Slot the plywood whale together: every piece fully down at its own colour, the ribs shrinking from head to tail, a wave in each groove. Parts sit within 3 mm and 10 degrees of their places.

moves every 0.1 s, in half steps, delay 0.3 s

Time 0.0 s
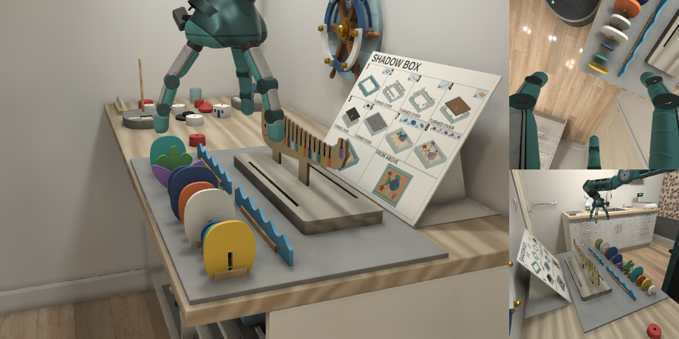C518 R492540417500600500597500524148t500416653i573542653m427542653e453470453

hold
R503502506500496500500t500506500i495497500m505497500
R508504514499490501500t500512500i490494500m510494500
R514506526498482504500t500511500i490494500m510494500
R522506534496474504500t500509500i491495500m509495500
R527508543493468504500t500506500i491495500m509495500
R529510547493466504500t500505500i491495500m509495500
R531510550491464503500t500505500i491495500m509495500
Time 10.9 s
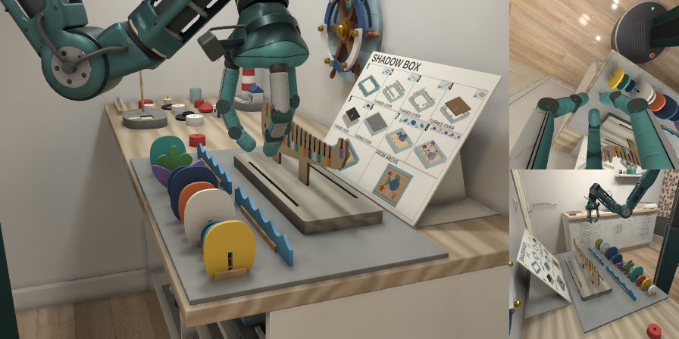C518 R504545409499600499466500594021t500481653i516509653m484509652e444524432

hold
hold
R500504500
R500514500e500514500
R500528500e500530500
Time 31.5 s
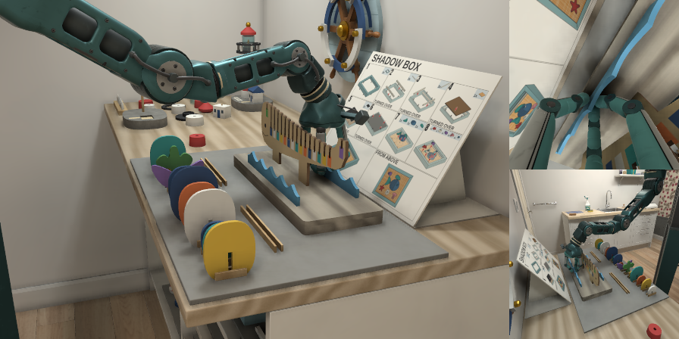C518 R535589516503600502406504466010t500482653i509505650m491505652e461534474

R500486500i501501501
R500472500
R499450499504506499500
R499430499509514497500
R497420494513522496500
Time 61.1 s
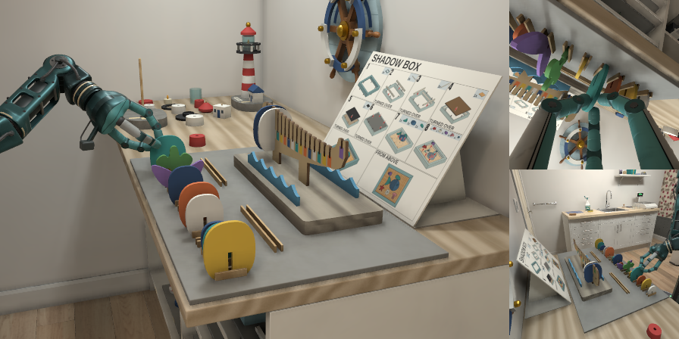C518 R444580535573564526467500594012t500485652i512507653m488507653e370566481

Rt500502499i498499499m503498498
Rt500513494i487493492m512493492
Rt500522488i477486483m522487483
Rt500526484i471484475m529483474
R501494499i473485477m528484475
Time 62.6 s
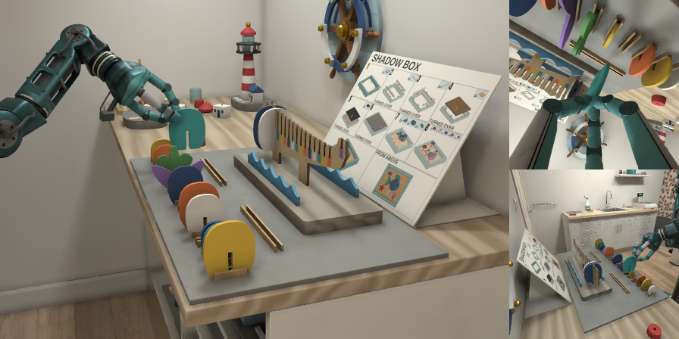C518 R458563535572564526467500594001t500487652i505503650m495503651e380561490

R586446498
R589452500
R592458503
R589470509
R579484513
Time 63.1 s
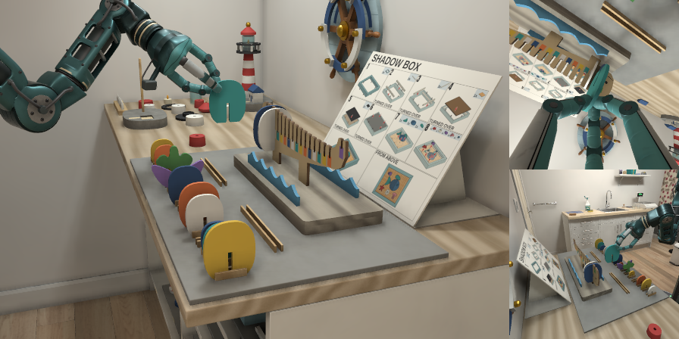C518 R481547533572564525467500594001t500487652i505503650m495503651e397551497

R562496515
R541500514500500500500
R522502509
hold
hold
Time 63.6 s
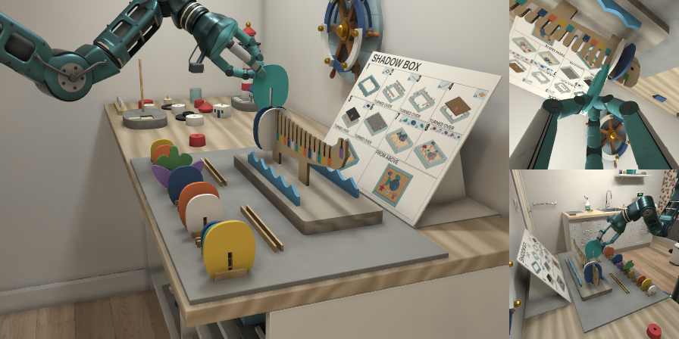C518 R503541535572564525467500594001t500487652i505503650m495503651e411537501

hold
hold
R501508501497502500500
R501516501
R500526500
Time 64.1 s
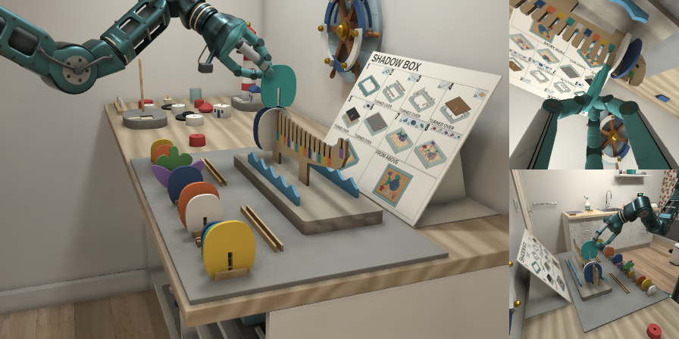C518 R506541536572564525467500594001t500487652i505503650m495503651e413535502

R499536499
R499548499500498500500
R499556499
R501562499500496500500
R501560499500496500500
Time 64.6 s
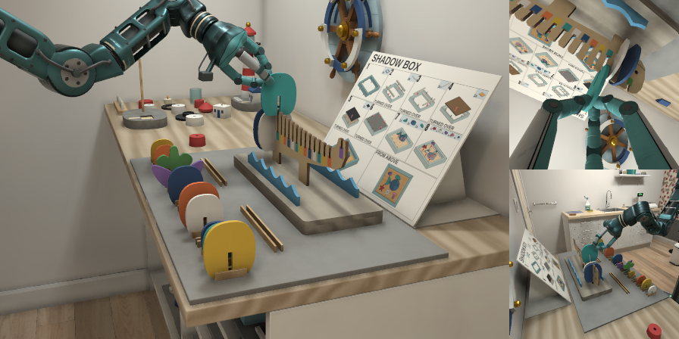C518 R506547536572565524468501595001t500487652i505503650m495503651e412537501

R501552499500496500500
R501542499500496500500m527484476
R500530500
R500520500500498500500
hold
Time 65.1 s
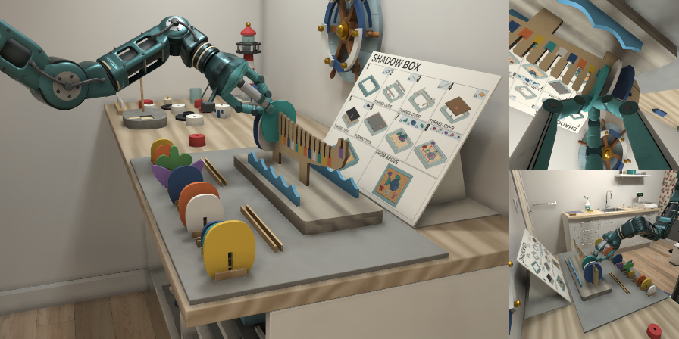C518 R506562536572565526465501594001t500487652i505503650m495503651e409542498

hold
hold
Rt500513493i486492490m515491489
Rt500499500i499500500m501500500
Ri501500500m499500500
Rt500499500i501501500m499501500
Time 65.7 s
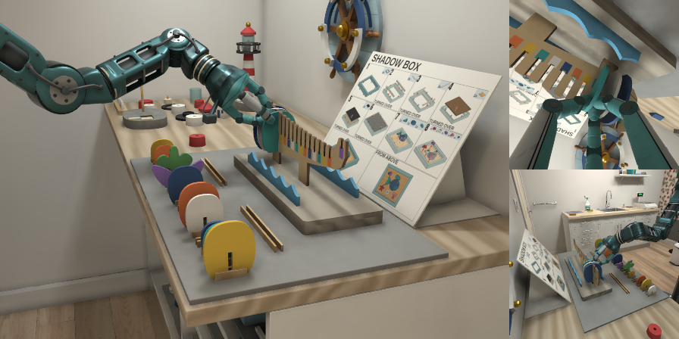C518 R506567536571565527463501593001t500487652i505503650m495503651e408543497

Rt500499499i501501499m498501499
Rt500498499i502501499
Rt500495500i506504501m491505501
Ri507504501m488507501
Rt500498500m487508502
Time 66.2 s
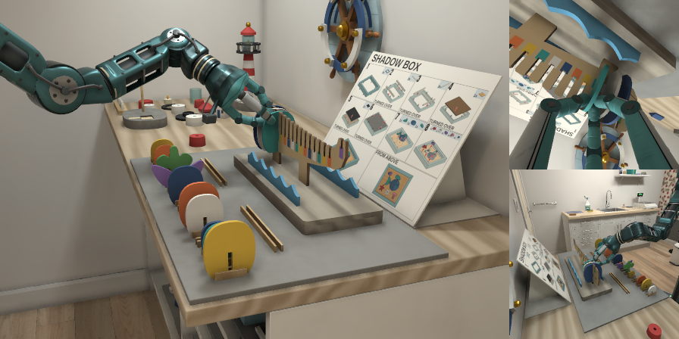C518 R506567536571565527463501593006t500483652i508505651m493504651e408543497

Rt500502500i503502501m488507503
R494498500m489506504
R486492497m490506504
R468490492
R447488485m495503503
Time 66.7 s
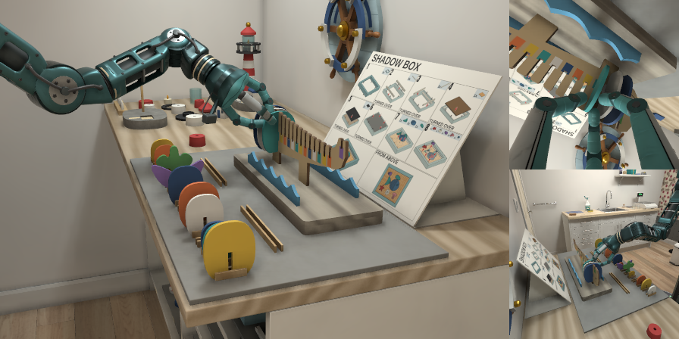C518 R506566535571565527464501593020t500479652i515509652m486508650e408543497

R426492474m498501502
R412498468500502500500m505497499
R404506467m507496498
R404512467500504500500
R404514467
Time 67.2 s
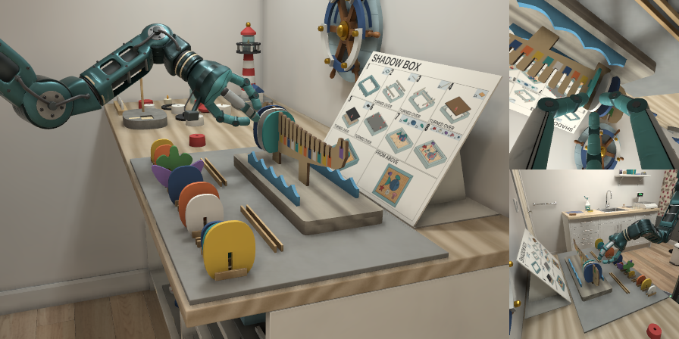C518 R495564532571565527463501593026t500481652i516509652m476514655e401551493

R404516467500504500500
R404518467m501499500
R404522467
R411528471501502501500
R427534476
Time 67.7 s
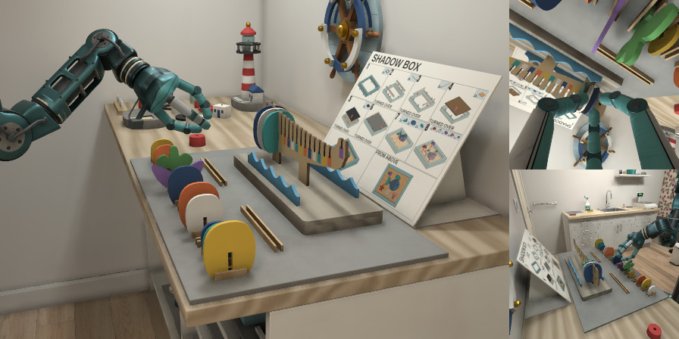C518 R469567524572564526466501594021t500481652i516509652m483510653e383563484

R448536483500502500500
R475534491
R492524497
R500512500
hold
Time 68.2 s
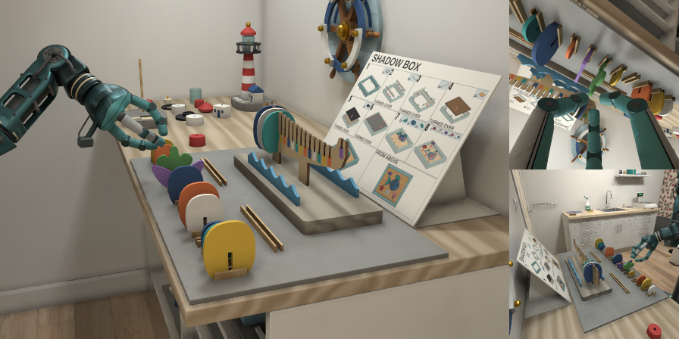C518 R448574517573564525467500594021t500481652i516509652m484509653e368569471

R500500500
hold
R501506501
R506516503
R510524502501500501500t500501500i498499499m503498499
R510524502t500505498i494496497m507496497
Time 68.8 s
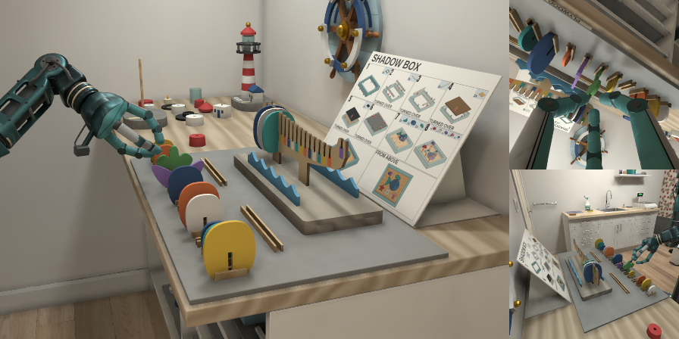C518 R447577517573564525467500595021t500481652i516509652m484509653e367569470

R507522502t500501499i498499499m502499499
R504518502t500504499i495497498m505497498
R504512502t500499502i503502502m497502502
hold
Rt500498501
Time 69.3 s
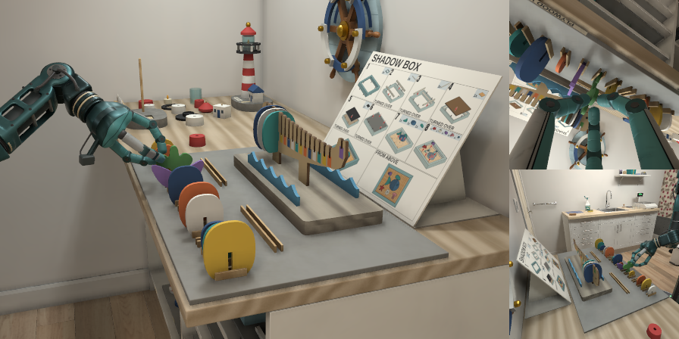C518 R449583517572564525467500595013t500484651i512507651m488507651e367569469

hold
Rt500506500i496498500m505497500
Rt500506500m505497500
Rt500506500i495497500m505497500
Rt500501499i498499500m506497499
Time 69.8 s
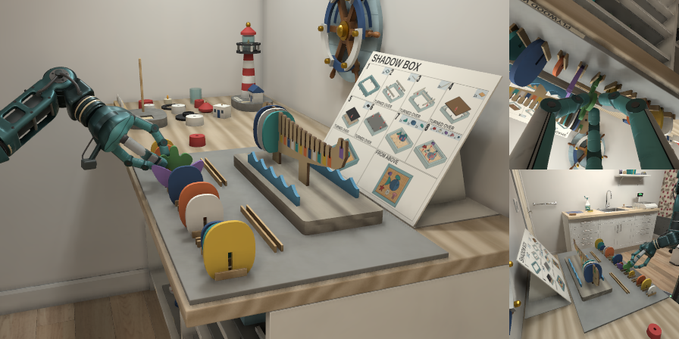C518 R450585518572564525467500595018t500483653i515509652m485508653e367569469

Ri500500499m506496499
Rt500504499i498499499m503498499
Rt500514494i487492493m512493492
Rt500523488i476486484m522487483
Rt500529482i471483477m529483475
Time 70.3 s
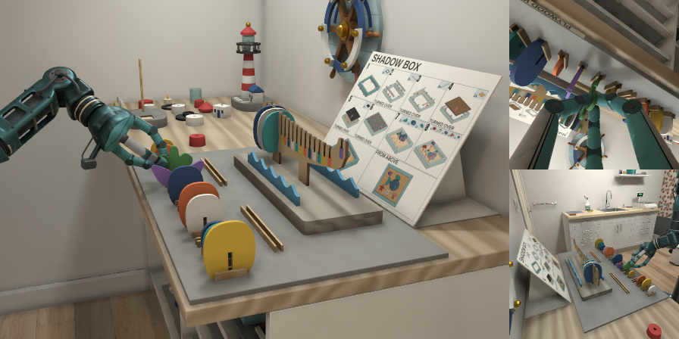C518 R450584518572564525467500595009t500486653i511507653m491505654e367569469

Rt500529481i476485480m527484477
R500494500t500528482i477486481m525484478
R501482501i477486481m525484479
R510466507i477485481m525484479
R524452516i477485481m524484479
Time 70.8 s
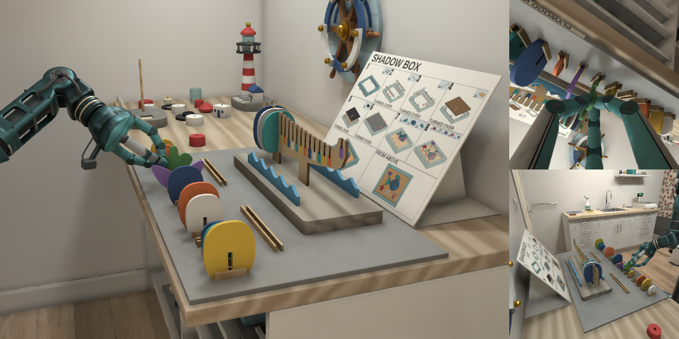C518 R450584517572564525467500595001t500487653i506503650m494503651e367569469

R540444531i478485481m524484479
R553442541i478485481m524483479
R560440548i478485481m524483479
R565442551i478484481m523483479
R565444551i478484481m523483479
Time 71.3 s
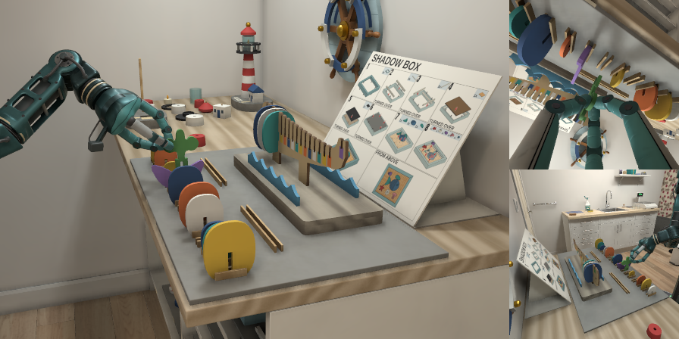C518 R455575521572564525467500595001t500487653i506503650m494503651e372567476

R565444551t500529481i479484481m523482479
R567446552i479484481m523482479
R567448552i479483481m522482479
R567450552i479483481m522481479
R570452552i479483481m522481479
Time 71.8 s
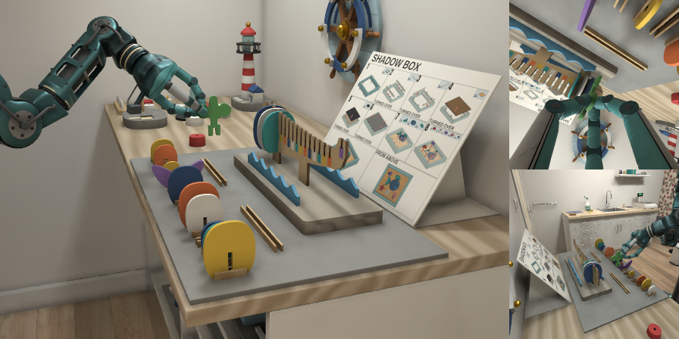C518 R472559534572565525467500595001t500487653i506503650m494503651e389557493

R568460548i479483482m522481480
R564470541i480483482m522481480
R552482531i480483482m521481480
R538494519i480483482m521481480
R521500510i480483482m521481480
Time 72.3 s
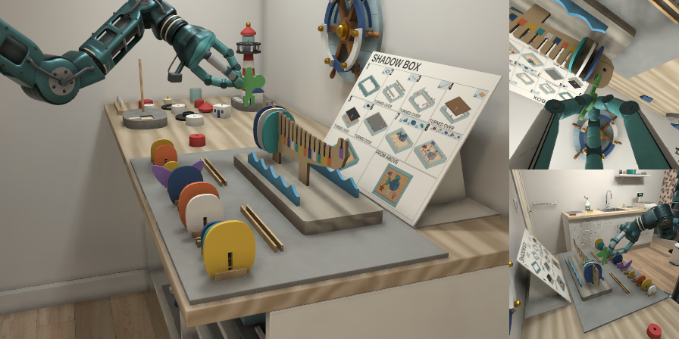C518 R491547548572565525468500595001t500487653i506503650m494503651e404539507

R508500503i480483482m521481480
Ri481483482m520481480
Ri481482483m520481481
Rt500530480i481482483m520480481
Ri481482483m520480481
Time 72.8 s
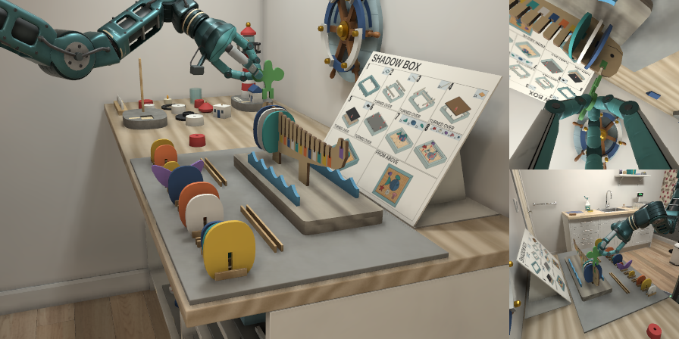C518 R500545553572565525467500595001t500487653i506503650m494503651e409530510

Ri482482483m520480481
R499502499i482482483m519480481
Ri482482483m519480482
Ri482482484m519480482
Ri482482484m519480482
Ri483482484m518480482
Ri483482484m518480482
R500504500497502500500i483482484m518480482
R497512500494504503500t500530479i483482484m518480482
R499522501i484482484m517479482
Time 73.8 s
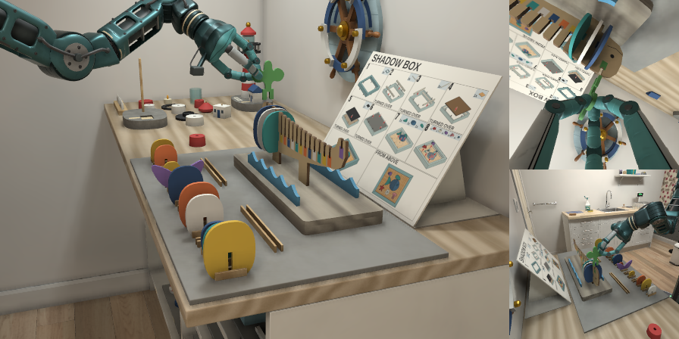C518 R500545553572564525467500595001t500487653i506503650m494503651e409530510

R500530500i484482485m517479483
R501536499i484482485m517479483
R500536497i484482485m517479483
R501528499i484482485m517479483
R500518500i485482485m516479483
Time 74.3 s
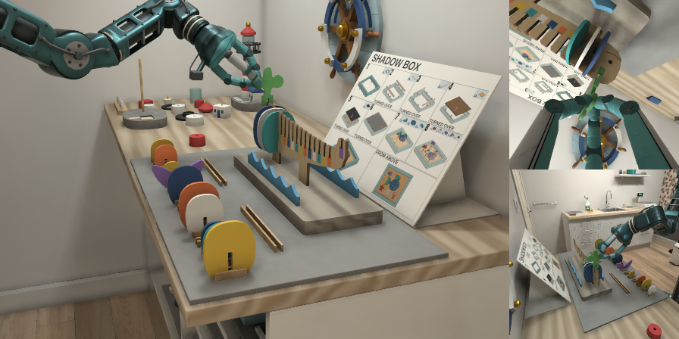C518 R499549553572566522469502595001t500487653i506503650m494503651e409530511

R500508500i485481485m516479483
R500502500i485481485m516479483
Rt500531479i485481485m516479483
Ri486481486m515479484
Rt500524485i487489490m515487488
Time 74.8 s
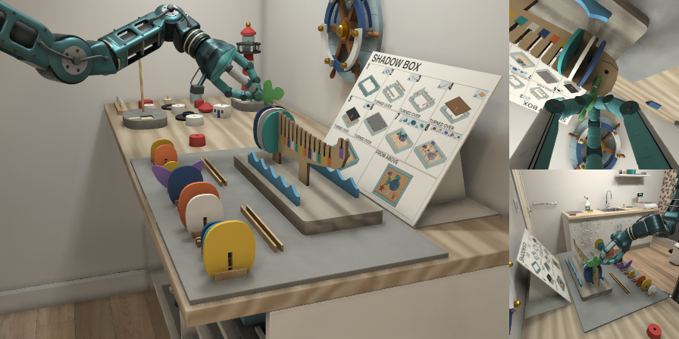C518 R500556553572566522469502595001t500487653i506503650m494503651e408532510

Rt500509496i496495497m504494497
Rt500499500i501500500m499500500
Rt500499500
Rt500499500i501501500m499501500
Rt500499499i502501499m498501499
Rt500496499i506503500m493504500
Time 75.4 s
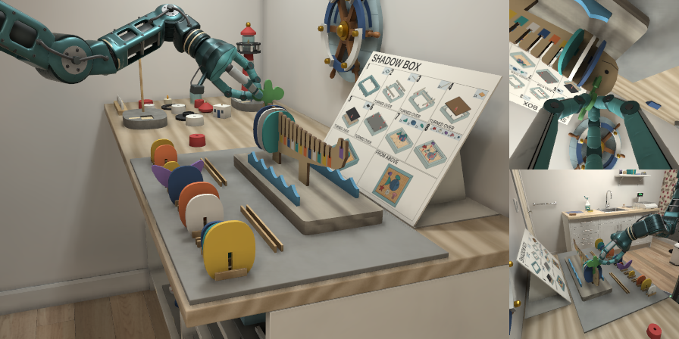C518 R500556553572566522469502595005t500485654i507504651m493504652e408532510

Rt500495498i508505501m491505500
Rt500497499i507504502m493504501
Rt500501500
R499498499
R490494493
R480490485
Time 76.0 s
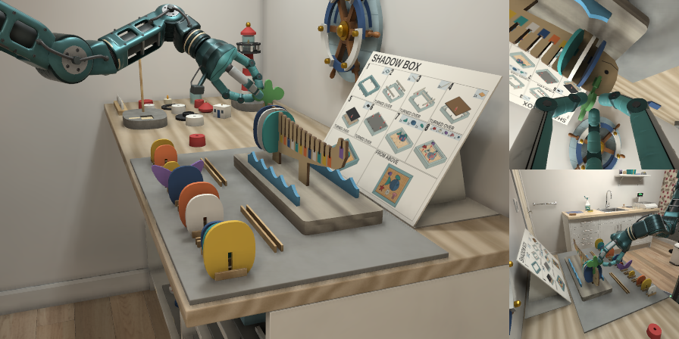C518 R500556553572566522469502595021t500479652i515509652m484509652e408532510

R472488465
R469490441
R473500417
R481508402
R487514396
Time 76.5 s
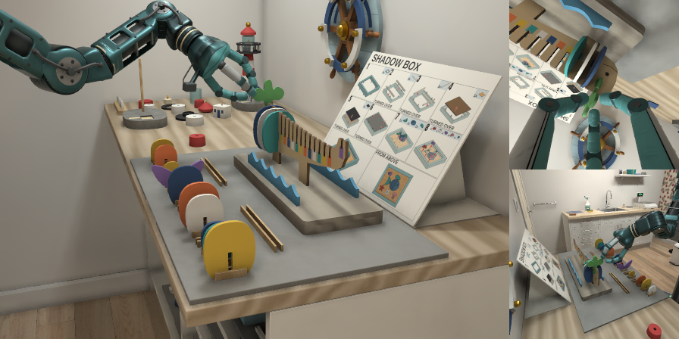C518 R495553548572566522469502595021t500482653i516509652m484509652e406536507

R488516395501500499500
R491516395
R494516395
R492518397500500500500
R492518397
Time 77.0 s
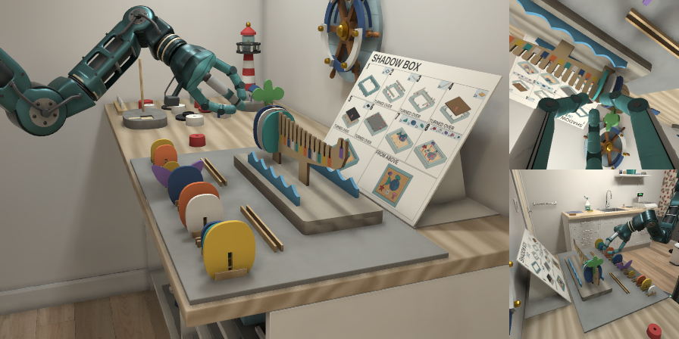C518 R490556521572565523469501595021t500482653i516509652m484509652e400552491

R492518397
R492518397500500500500
R492518397
R494516395500500497500
R494516395
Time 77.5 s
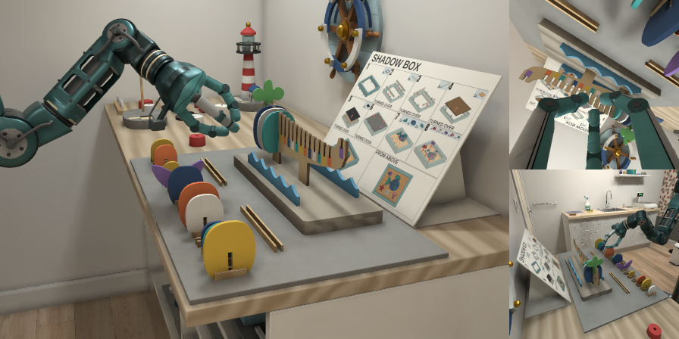C518 R488561493572565524468501595021t500482653i516509652m484509652e393561475

R492518397
R492518397500500500500
R492518397
R492518397
R492518397500500500500
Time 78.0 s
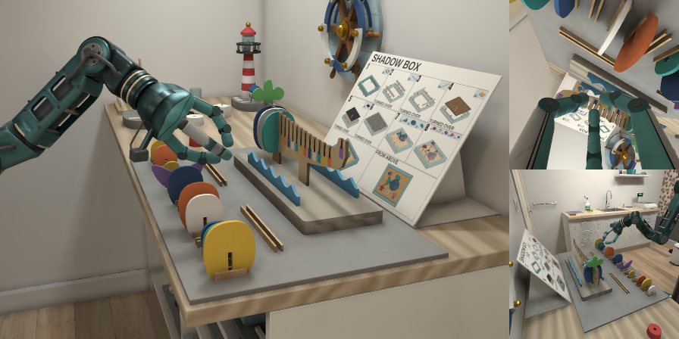C518 R485566465572565524468501595021t500482653i516509652m484509652e385566462

R492518397
R492518397
R492516408499500499500
R493512421
R496508443500500500500
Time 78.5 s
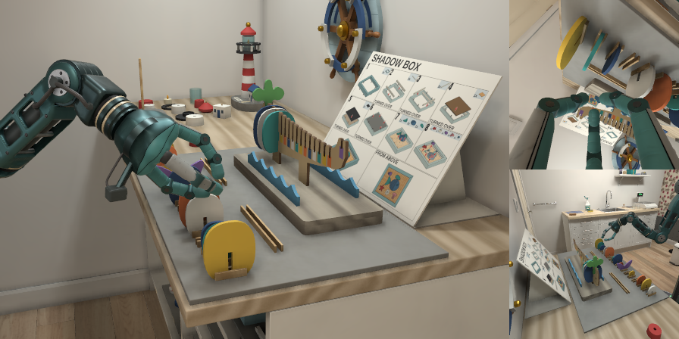C518 R483570437572565525467500594021t500482653i516509652m484509652e381568453

R498506463
R500504483
hold
R500500500
hold
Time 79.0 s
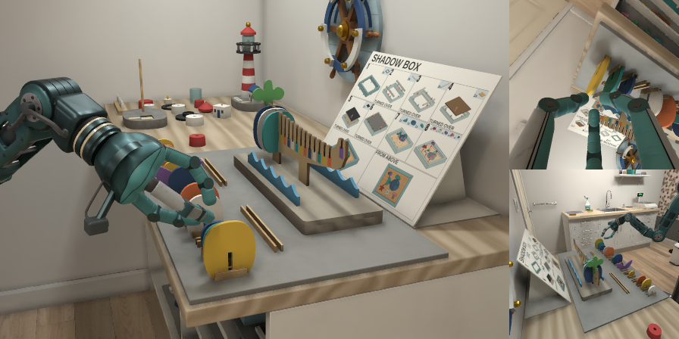C518 R482573421572564526466500594021t500482653i516509652m484509652e381567448

R500502500
R501512501
R506524503501502499500t500501500i499499501m501499501
R508528503t500503499i497498499m503498499
R508524503500500500500t500501500i499499500m501499500
R507520504
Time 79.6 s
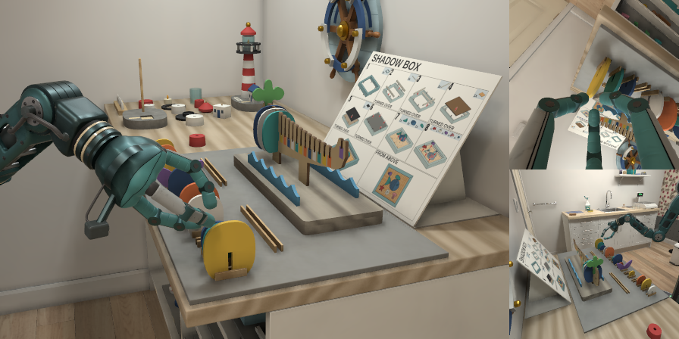C518 R482575421572564525467500594021t500482653i516509652m484509652e381567448

R506516503
hold
R500502500
hold
Rt500505500i496498500m504498500
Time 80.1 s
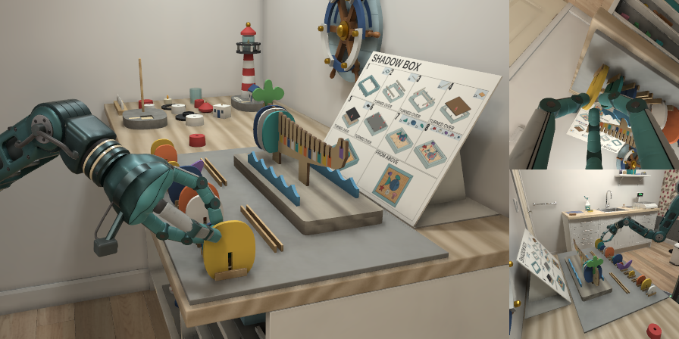C518 R484581422573564525467500594018t500483652i515508652m485509652e380567449

hold
Rt500505500i496498500m504498500
Rt500500499i496498500m504497500
Ri500500499m505497500
Ri501500500m505497500
Ri499499500m501499499
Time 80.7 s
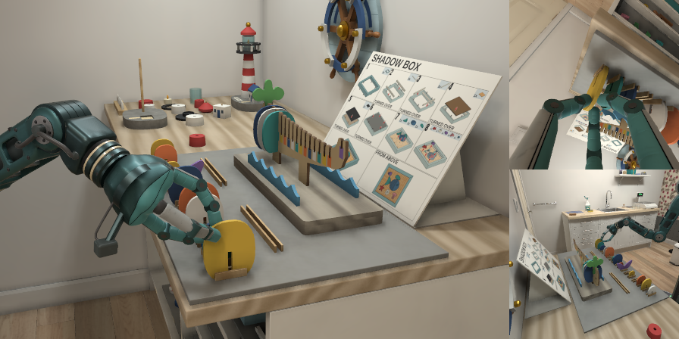C518 R484581422573564525467500594011t500486653i512507653m488507653e380567449

Rt500511495i487492493m511493492
Rt500520490i476486484m522487483
Rt500525485i472484477m528484477
R500494500t500525485i476486480m525485479
R503482500i475485478
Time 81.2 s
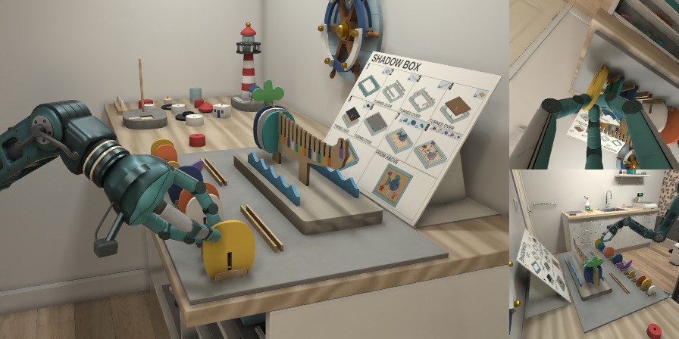C518 R484581422573564525467500594005t500486652i509505652m492504652e380567449

R506460503t500525484m524485479
R510436507t500525485m526485478
R514424523
R516420546
R517428572t500524485
